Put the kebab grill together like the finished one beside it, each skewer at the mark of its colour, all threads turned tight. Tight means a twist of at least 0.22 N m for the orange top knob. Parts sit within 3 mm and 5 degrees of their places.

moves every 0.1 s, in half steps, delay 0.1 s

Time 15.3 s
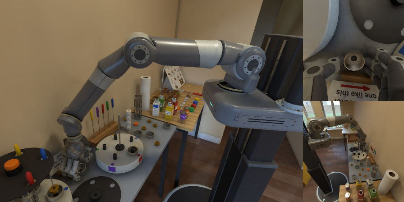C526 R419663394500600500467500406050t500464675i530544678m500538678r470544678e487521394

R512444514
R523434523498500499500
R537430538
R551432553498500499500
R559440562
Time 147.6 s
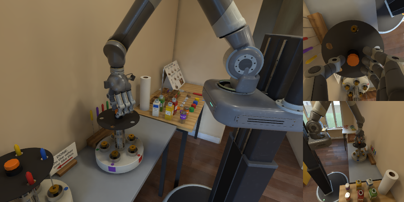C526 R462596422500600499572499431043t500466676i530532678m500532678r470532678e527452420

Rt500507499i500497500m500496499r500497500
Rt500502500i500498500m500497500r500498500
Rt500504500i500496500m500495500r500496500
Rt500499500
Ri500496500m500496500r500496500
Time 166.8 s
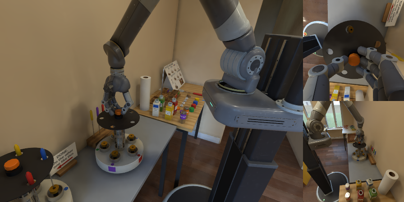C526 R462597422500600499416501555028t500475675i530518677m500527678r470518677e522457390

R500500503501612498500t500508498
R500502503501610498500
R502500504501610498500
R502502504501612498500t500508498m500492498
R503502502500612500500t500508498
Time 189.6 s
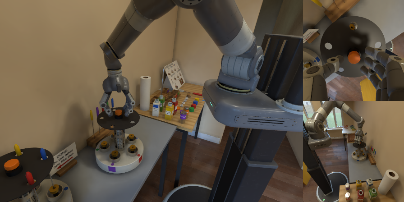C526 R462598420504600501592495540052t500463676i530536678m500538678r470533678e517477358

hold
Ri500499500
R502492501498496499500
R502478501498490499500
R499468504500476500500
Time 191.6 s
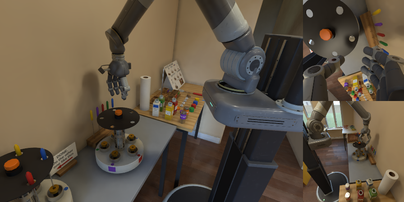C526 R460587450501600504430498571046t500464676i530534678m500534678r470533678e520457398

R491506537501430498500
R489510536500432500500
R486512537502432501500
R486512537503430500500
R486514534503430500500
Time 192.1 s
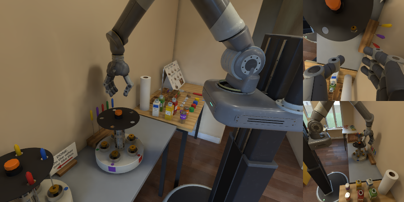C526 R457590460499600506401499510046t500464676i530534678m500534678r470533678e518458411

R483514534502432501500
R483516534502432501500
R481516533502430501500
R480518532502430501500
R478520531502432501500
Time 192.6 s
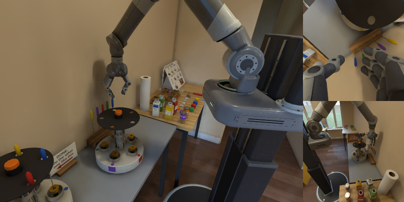C526 R451595470495600505416499445046t500464676i530534678m500534678r470533678e517461425

R480520532502432501500
R480518532500430503500e498520548
R480518532500432503500e500522549
R481518531502434504500e503522551
R483516527502442504500
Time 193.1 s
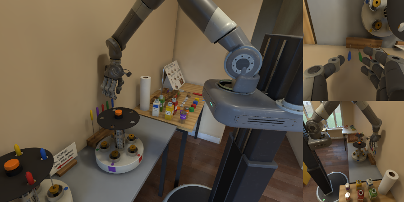C526 R445600479491600502468499405046t500464676i530534678m500534678r470533678e517468439

R488514521500454503500
R488510516500466503500
R491508513502474501500
R494504508500482500500
R498502503500490500500
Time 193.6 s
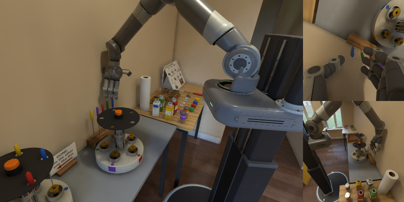C526 R442603483490600499500499400046t500464676i530534678m500534678r470533678e517472447

hold
hold
Rt500509500i500491500m500491500r500491500
Rr500486497
Rr500484496
Rr500484495
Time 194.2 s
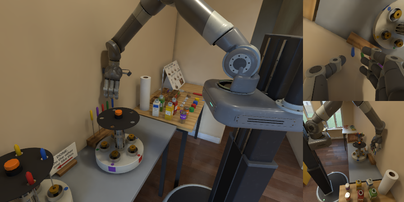C526 R442603483490599499502500400032t500471676i530527678m500527678r470524677e517472447

Rr500485494
Rr500485493
Rr500486493
Rr500486492
Rr500487491
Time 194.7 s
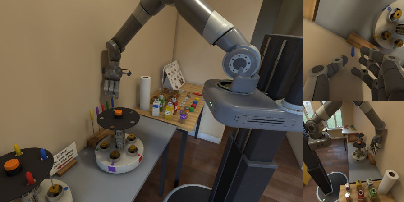C526 R442603483490599499502500400028t500473676i530525678m500525678r470501667e517472447

Rr500489492
hold
Rr500496497
R500502500
R498514499
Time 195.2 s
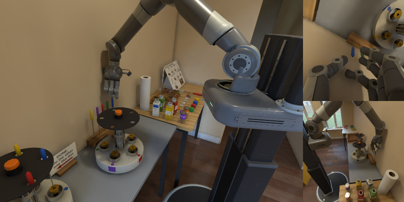C526 R442603483490599499502500400028t500473676i530525678m500525678r470488658e517472447

R497530500499502502500
R497540500
R499540502
R500532500
R500520500
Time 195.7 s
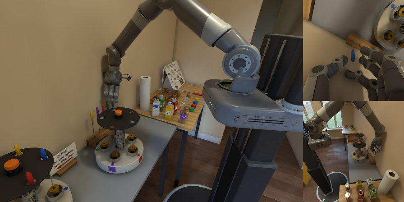C526 R442612483490599499501499400028t500473676i530525678m500525678r470488658e514478450

R500510500
hold
hold
Rt500510500m500491500
hold
Rt500509500m500491500
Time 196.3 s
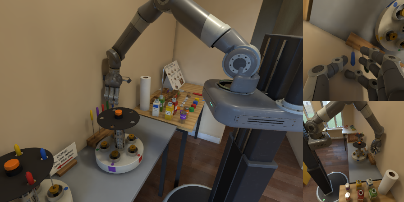C526 R442614483489599499501499400021t500476676i530525678m500521678r470488658e514479450

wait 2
Rt500502499m500497499
Rt500503499m500496498
Rt500504499m500495498
Rt500505499m500494498
hold
Rt500505499m500493498
hold
R500496500
R500478500
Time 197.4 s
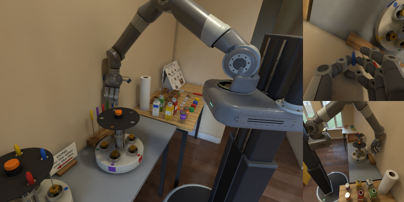C526 R442614483489599499501499400008t500484676i530525678m500515679r470488658e514478450

R500456500
R501436498
R503424500500502500500
R506416499500512500500
R511416495501524498500
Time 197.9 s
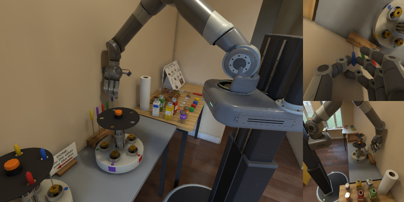C526 R442598483489599500499499400008t500484676i530525678m500515679r470488658e520468446

R519426491500544497500
R526440487498560499500
R528450488500568500500e515462444
R531458488500570497500
R531464488500570497500
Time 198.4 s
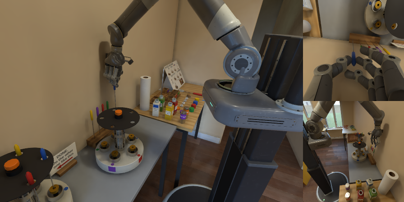C526 R448580481490599505450499414008t500484676i530525678m500515679r470488658e526456432

R530468489498570499500
R530468489500570500500
R531470488500568497500
R530472485500568497500
R526472487501570498500
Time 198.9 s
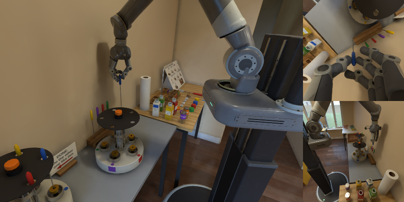C526 R457571477495599509407499464008t500484676i530525678m500515679r470488658e530450421

R526474487500570497500
R528474485498570499500
R525474486498570499500
R523476482500570497500
R521476481501570498500
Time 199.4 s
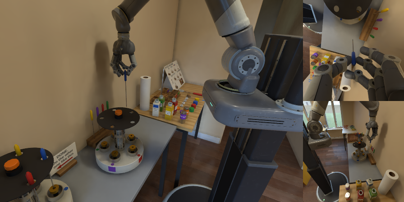C526 R465564473502600509405499531008t500484676i530525678m500515679r470488658e532448414

R519476479500570500500e504496471
R517476480498568499500
R515478479500568497500
R513480478500570497500
R513480475498570499500
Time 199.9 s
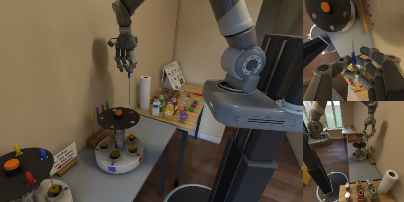C526 R470557467508600505446500584008t500484676i530525678m500515679r470488658e534446407

R511478474500570500500
R510478473500568500500
R505480469498568499500
R503482468498570499500
R502482467500570497500
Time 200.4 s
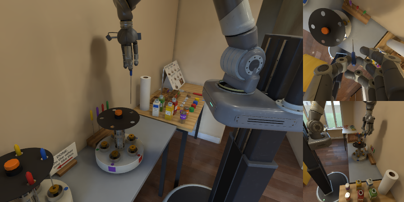C526 R472551459509600498511500599008t500484676i530525678m500515679r470488658e537445401

R503482465498570499500
R501482464498570499500
R500484466498568499500e506500470
R498486464500568500500
R498486464501570498500
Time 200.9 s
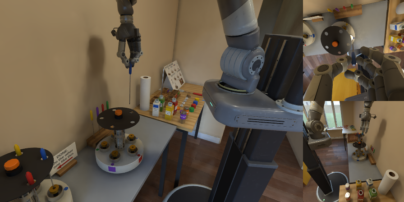C526 R473547449507599492571501570008t500484676i530525678m500515679r470488658e540444394

R500486466498570499500
R500490468498568499500
R500492476498564499500
R499496477498556499500
R500498483500544500500
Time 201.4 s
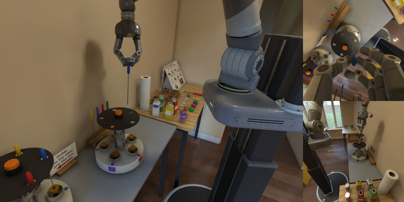C526 R472544440501599489599501512008t500484676i530525678m500515679r470488658e543444386

R500500490500536500500
R501502491498532499500
R499504492498530499500
R499504494501528498500
R501506496501522498500
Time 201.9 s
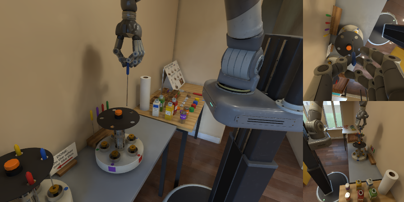C526 R472544437497599489598500478008t500484676i530525678m500515679r470488658e542446379

R501504498500512500500
hold
hold
hold
R510512503500500497500
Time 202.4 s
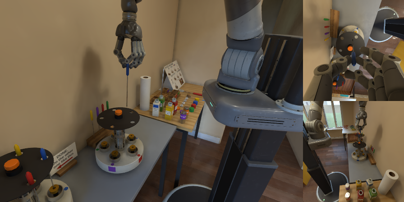C526 R472545437497599489595500470008t500484676i530525678m500515679r470488658e542447378

R521524505
R518532506500500497500
R512538504500500497500
R506550502500500497500
R502562501
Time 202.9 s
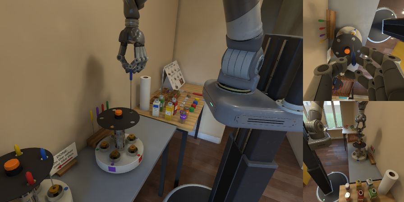C526 R476553438499599489595497470008t500484676i530525678m500515679r470488658e538449378

R500574500
R500578500
R502580501
R500578500
R500572500
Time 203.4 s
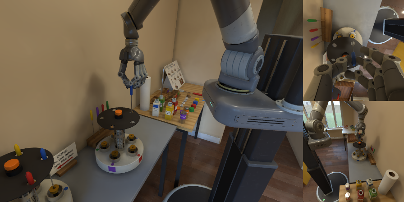C526 R476575438500599488595496470008t500484676i530525678m500515679r470488658e525458377

R500560500
R503542500
R503524500
R500510500
hold
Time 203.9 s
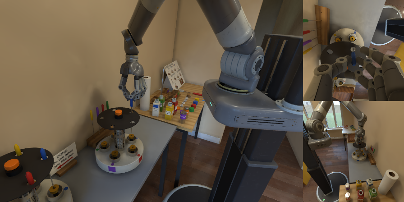C526 R476587438500599489595497470008t500484676i530525678m500515679r470488658e520463377

hold
hold
R501510498
R501522498
R500530500
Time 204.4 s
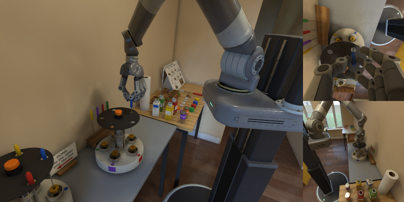C526 R476589438500599489595497470008t500484676i530525678m500515679r470488658e519464377

R499532502
R499534502
R499534502500500500500
R498530503498500499500
R498520503
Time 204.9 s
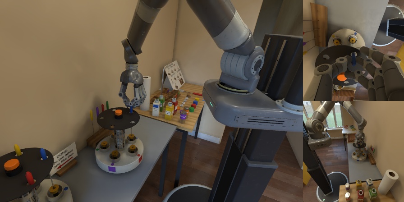C526 R476598438500599488595496470008t500484676i530525678m500515679r470488658e513469379

R499510502
hold
hold
Rt500486499m500508499
Rt500489497m500507498
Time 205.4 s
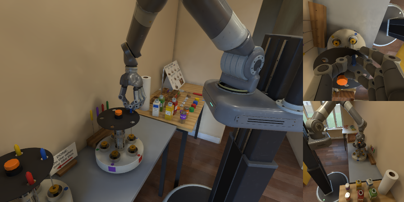C526 R475600438501599488595496470008t500484676i530525678m500515679r470488658e512470379

Rt500491496
Rt500492499m500507500
R500500500498500499500t500497501m500504501
Rt500499502m500502501
Rt500502502m500500501
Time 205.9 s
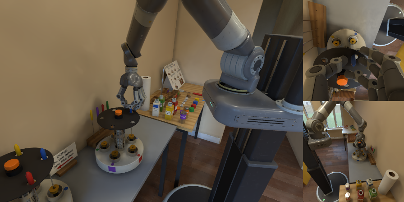C526 R475600438501599487595495470030t500471674i530525678m500525677r470488658e512470379

hold
hold
hold
hold
R502482504500498500500i500499500r500532519
R503464507500494500500r500534519
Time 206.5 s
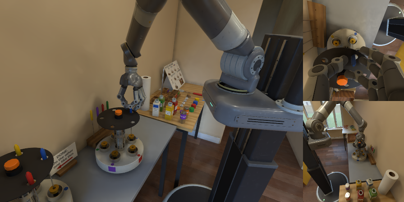C526 R476600438501599487595495471028t500473676i530525678m500525678r470488658e513469380

R502456514502478501500r500529515
R499458522502460501500r500515506
R496466527500446500500r500506502
R494474530498436499500
R492480529500432500500
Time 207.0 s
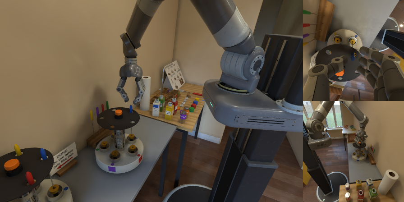C526 R475589444504599489600496505028t500473676i530524678m500525678r470523678e517462387

R490486527500432500500
R490490525500430500500
R490492525500430500500
R490494525500430500500
R490496525500430503500
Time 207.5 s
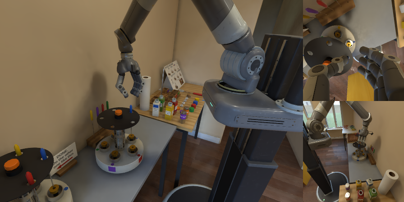C526 R473586451511599494574496567028t500473676i530524678m500525678r470524678e518459396

R490498525500430503500
R488500524500430500500
R487500522500430500500
R485502521500430500500
R488502521500432500500
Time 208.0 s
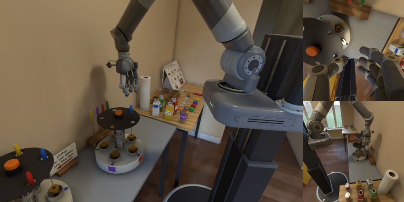C526 R469586458511599502514497599028t500473676i530524678m500525678r470524678e519458403

R486502520500432500500
R483504520499430502500
R483506517499430502500
R484506516500430500500
R482506514500430500500
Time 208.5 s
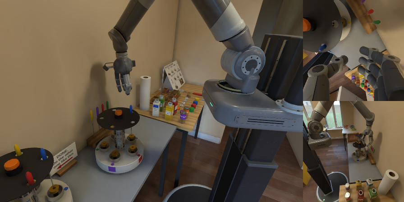C526 R465587464508599508448498586028t500473676i530524678m500525678r470524678e520457410

R480508515500430500500
R478510514500430500500
R479510512500430500500
R477510511500430500500
R476512510500430500500
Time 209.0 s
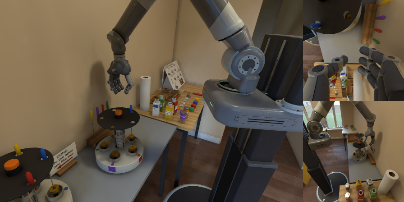C526 R459590467502599511406498533028t500473676i530524678m500525678r470524678e520457419

R476514510500430500500
R474514509500430500500
R475516507500432500500
R475518507500430500500
R474516506500430500500
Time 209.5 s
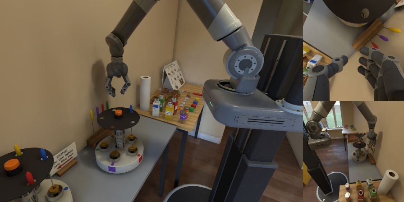C526 R452594470496599510406499466028t500473676i530524678m500525678r470524678e520460429

R471516506499430502500
R473516508500430500500
R473516508500430500500
R472516505500432500500
R475516507500436500500
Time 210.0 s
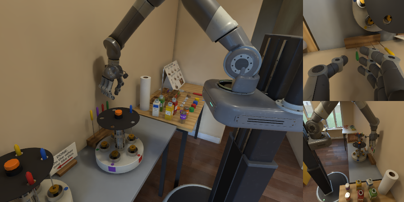C526 R444599471491599505449500414028t500473676i530524678m500525678r470524678e519466441

R478514507500444500500e495522531
R482510504499456502500e497518522
R486508502499464502500e498516520
R489508502502470501500e499514519
R490506503502478501500e498510513
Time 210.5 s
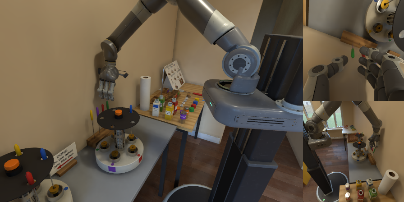C526 R438602473490599500494500400028t500473676i530524678m500525678r470524678e518471448

R494502501500488500500
hold
hold
hold
Rr500485496
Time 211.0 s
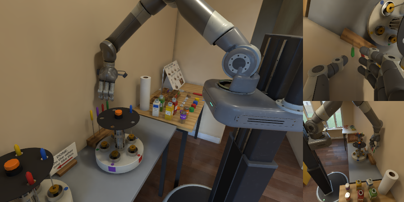C526 R437602473489599500502500400028t500473676i530524678m500525678r470524678e518472449

Rr500484494
Rr500485494
Rr500485493
Rr500486492
Rr500486492
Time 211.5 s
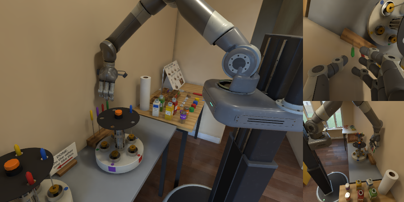C526 R437602473489599500502500400028t500473676i530524678m500525678r470501669e518472449

Rr500489492
Rr500492493
Rr500494494
hold
hold
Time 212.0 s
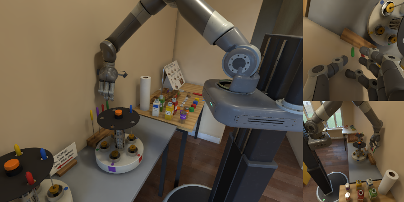C526 R437602473489599500501500400028t500473676i530524678m500525678r470488658e518472449

R496516502
R492532501
R492542501
R496544502
R502536501
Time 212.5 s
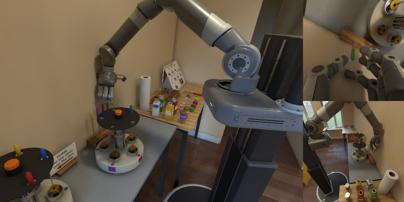C526 R436611473490599500502500400028t500473676i530524678m500525678r470488658e514478450

R502522501
R500508500
R500502500
hold
R500500500
Rt500510500m500491500
hold
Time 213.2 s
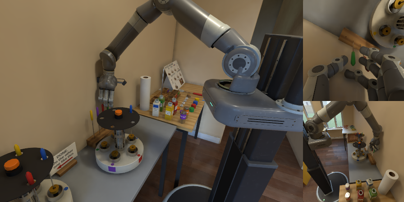C526 R436614473489599500501500400028t500473676i530524678m500524678r470488658e513479451

Rm500491500
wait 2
Rt500503499m500497499
Rt500504499m500496499
Rt500505499m500495499
Rt500506499m500494498
Rt500506498m500493497
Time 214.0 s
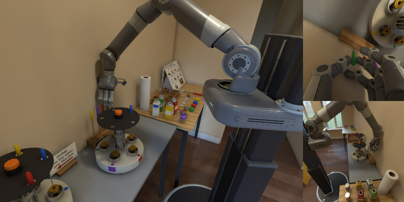C526 R436614473489599500501500400008t500484676i530524678m500515679r470488658e513479451

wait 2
R500478500
R500456500
R500434500
R501422498
R501404498498502499500
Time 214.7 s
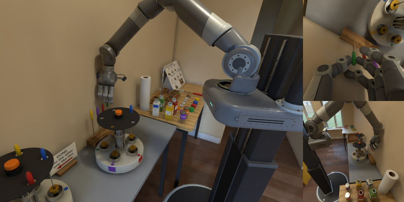C526 R436603473489599500502500400008t500484676i530524678m500516678r470488658e518472449

R502390497498506499500
R505382489500514500500
R509382480500526500500
R516386467498542499500
R521394456498556499500
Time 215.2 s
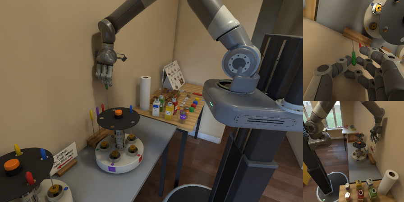C526 R438572470489599502486500401008t500484676i530524678m500516678r470488658e530456438

R526414453500564497500
R527432448500568497500
R525450447500568497500
R523460447500570497500
R518466447498570499500
